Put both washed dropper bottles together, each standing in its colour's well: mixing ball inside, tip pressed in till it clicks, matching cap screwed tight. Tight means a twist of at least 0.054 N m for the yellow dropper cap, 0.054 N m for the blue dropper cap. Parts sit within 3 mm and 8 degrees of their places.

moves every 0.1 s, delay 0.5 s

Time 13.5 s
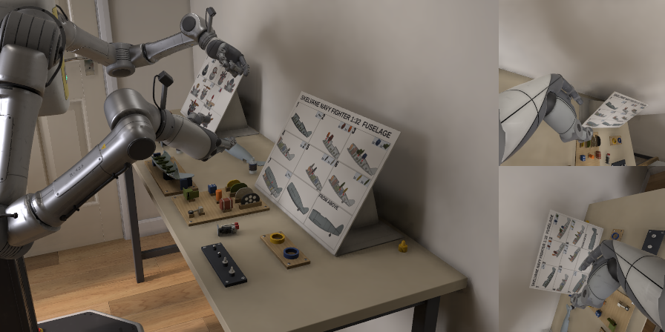C522 R481587518533512594572561467036t513515634i516587636m507547580r489543571e379620464 L487577639520532407420450466035t513485634i516415636m507453580r489457571e381581706

Ri499507501m500500502r500500501
hold
L498499500
R498499499
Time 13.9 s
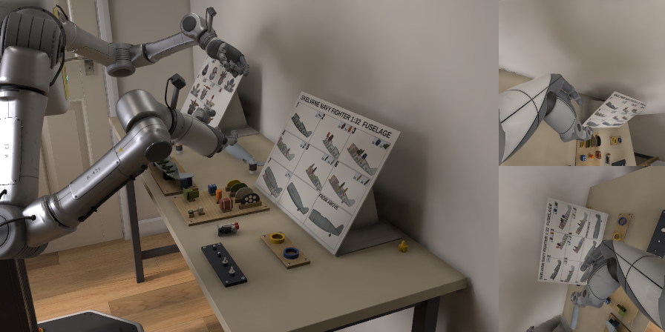C522 R482586524529504596569568476029t513519634i517581635m507547580r489543571e383621467 L487577639520533407420451466033t513483634i516416636m506453580r489456571e381581706

hold
hold
hold
hold
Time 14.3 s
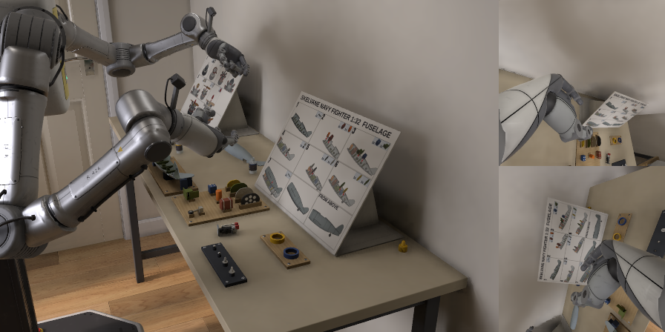C522 R482586524529504596569568476033t513517634i516585636m507547581r489543571e383621467 L487577639519533408420451466032t513483634i516416636m507453581r489457572e381581706

L497500499499499502500
L494503498495497506500
L489508498489495511500e491498505
L483515498484493516500e485495509
L478519499479489522500e480494511
L473524500474486529500e476493512
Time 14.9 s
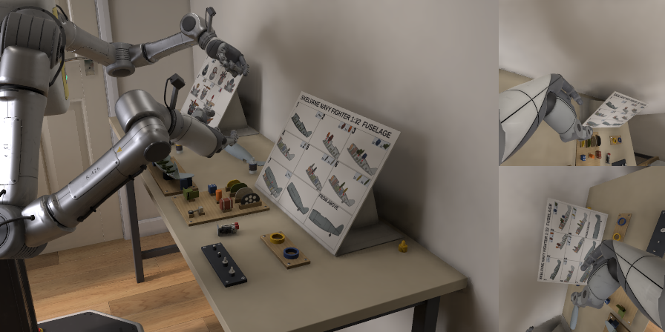C522 R482586524529504596569568476033t513517634i516585636m507547581r489543571e383621467 L487577639520533408420451466032t513483634i516416636m507453581r489457572e381581706

L470530503471482535500e472490513
L466535507468478541500e468487514
L463540512467474546500e466485514
L460544516467470551500e465484513
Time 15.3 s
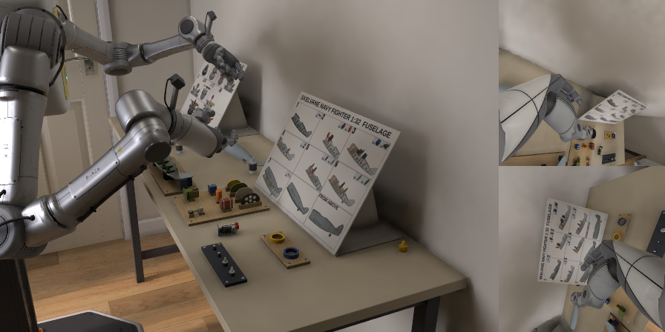C522 R482586524529504596569568476033t513517634i516585636m507547581r489543571e383621467 L483580638522522405431435469032t513483634i516416636m507453581r489457572e377580709

L457547520467467553500e464482511
R499499500 L454548523468465554500e464480510
L451548525471464554500e466479508
L449546525474464552500e469480506
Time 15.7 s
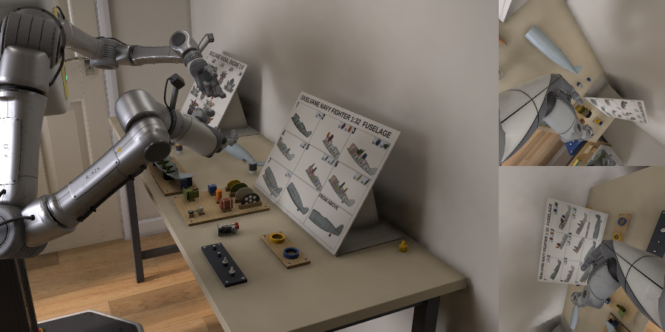C522 R482586524529504596569568476033t513517634i516585636m507547581r489543571e383621467 L472592639542499409479403491032t513483634i516416636m507453581r489457572e365576714

L450540522477466547500e471479505
L453535519481469541500e477482503
L459528516485473534500e481484502
L467521513489479526500e486488501
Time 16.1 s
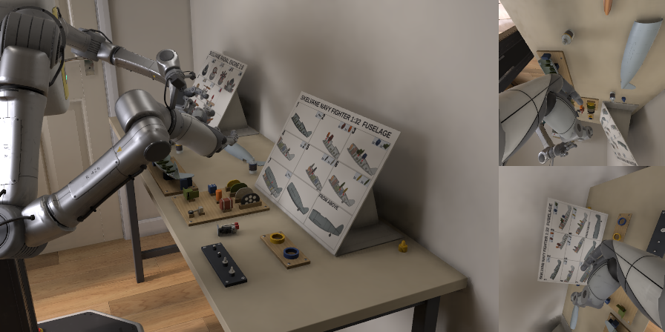C522 R482586524529504596569568476033t513517634i516585636m507547581r489543571e383621467 L456611648579509439543421544032t513483634i516416636m507453581r489457572e350568719

L477513509492486518500e491491501
L487506504496493509500
L495501501499497503500
hold
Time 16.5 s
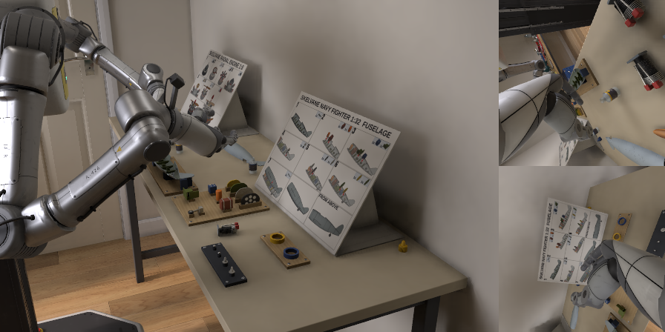C522 R482586524529504596569568476033t513517634i516585636m507547581r489543571e383621467 L438629659582547468548472583032t513483634i516416636m507453581r489457572e337559722

L500499499
hold
hold
hold
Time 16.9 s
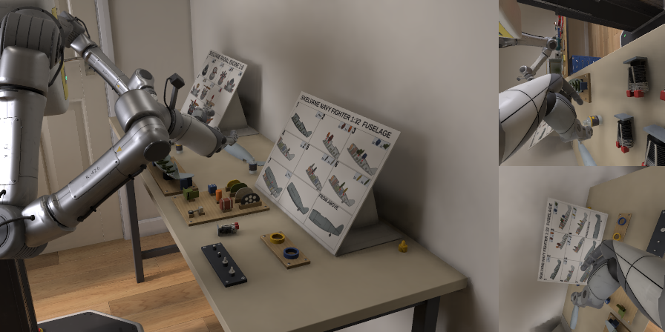C522 R482586524529504596569568476033t513517634i516585636m507547581r489543571e384622467 L425638664568570481527500596032t513483634i516416636m507453581r489457572e333555722

hold
L499499498
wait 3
R499499500
R500498503502499501500
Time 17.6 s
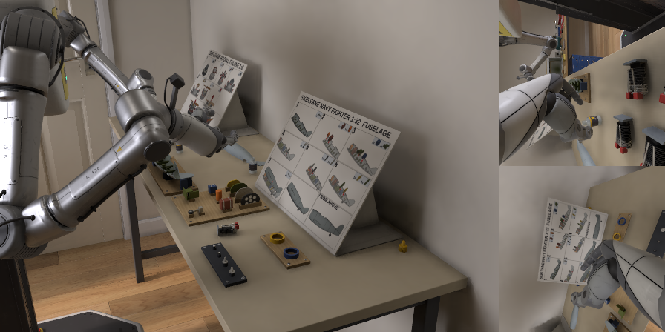C522 R482586524529504596569568476033t513517634i516585636m507547581r489543571e384622466 L425638664568571481527500596032t513483634i516416636m507453581r489457572e333555722

R502497510506498503500
R505495520510497505500e515501504
R507492530513495507500e521500502
R507489538517493510500e527499502
R507488546520492514500e533500504
R506488553521491518500e538498505
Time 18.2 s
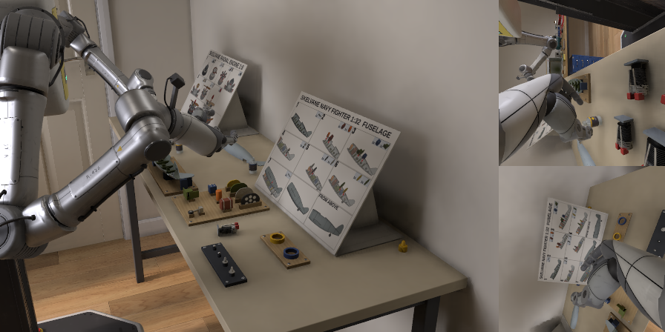C522 R482586525529504596569569477033t513517634i516585636m507547581r489543571e384622467 L425638664568571481527500596032t513483634i516416636m507453581r489457572e333555722

R505488559521489522500e543496506
R502489563521488527500e547493508
R499492566519487532500e549491509
R495497567516487537500e551487510
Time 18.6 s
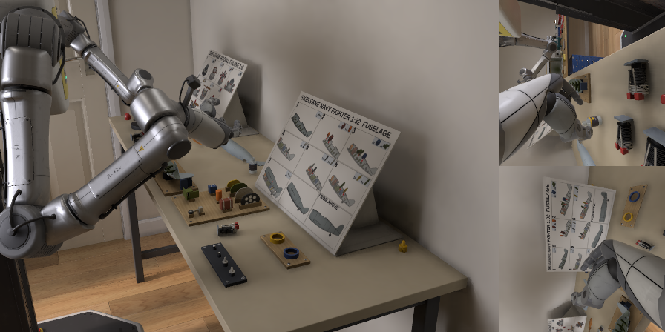C522 R485582537522488597562578495033t513517634i516585636m507547581r489543571e392622468 L425638664568571481527500596032t513483634i516416636m507453581r489457572e333555722

R492504567511487540500e552483510
R490511565506488543500e553480511
R488519561501489545500e552476511
R487527555496492546500e550473511
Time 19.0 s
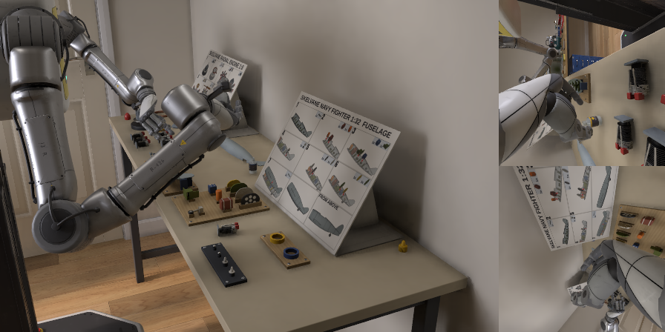C522 R487577561516465592534590529033t513517634i516585636m507547581r489543571e409621471 L425638664568571481527500596032t513483634i516416636m507453581r489457572e333555722

R488535547491495545500e547470511
R490542538486499544500e545468510
R493547528483502542500e541466510
R497550518481506539500e537466509
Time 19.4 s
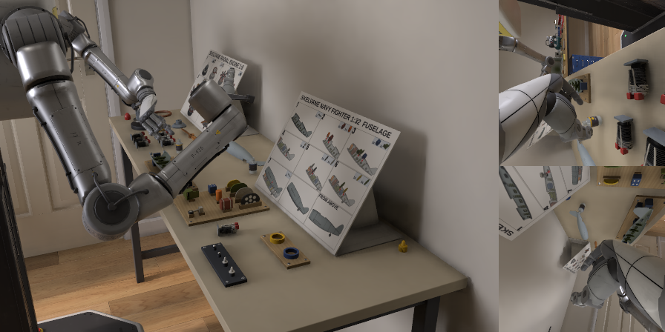C522 R485578590523459588475585546033t513517634i516585636m507547581r489543571e430615476 L425638664568571481527500596032t513483634i516416636m507453581r489457572e332555722

R502550508480509536500e533466508 L500499499
R506549499480512532500e529467506
R510546492481514528500e525468505
R513541487483514523500e521471505
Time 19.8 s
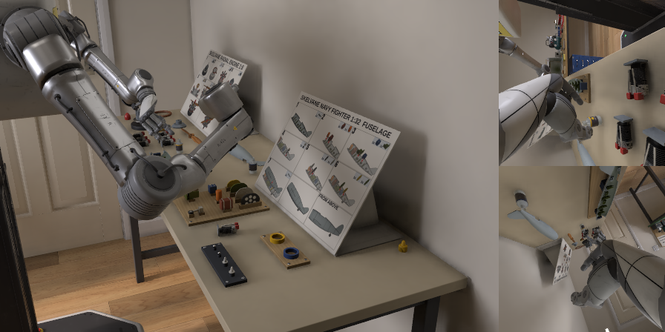C522 R481593611535487593425555536033t513517634i516585636m507547581r489543571e449603480 L425638664568571481527500596032t513483634i516416636m507453581r489457572e332555722

R515534484485514519500e517474504
R514528483487513516500e514477503
R513522484489512512500e511481503
R510516487492510508500e508486503
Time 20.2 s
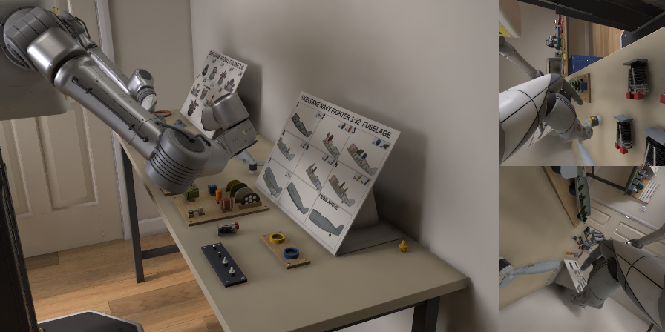C522 R482616616542532585409520537033t513517634i516585636m507547581r489543571e463590483 L425638664568571481527500596032t513483634i516416636m507453581r489457572e332555722

R507510490495506505500e505491502
R503504494498503503500
R501500498499501501500
hold
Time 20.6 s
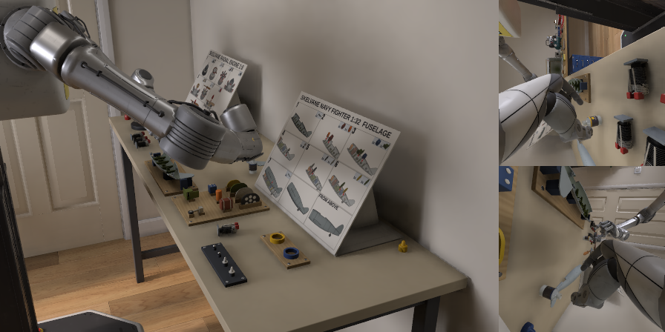C522 R487631610543559568414504551033t513517634i516585636m507547581r489543571e470579484 L425638664568571481527500596032t513483634i516416636m507453581r489457572e332555722

hold
hold
R503504504 L506504497
R508509510 L513508494
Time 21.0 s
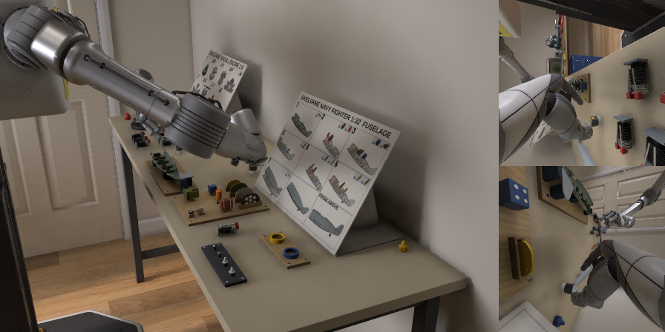C522 R492638605543571556421500561033t513517634i516585636m507547581r489543571e472575484 L425638664568571481527500596032t513483634i516416636m507453581r489457572e332555722

R511512514 L517511493
R511512515 L518512493
R509510512 L515510494
R507507508 L511507495
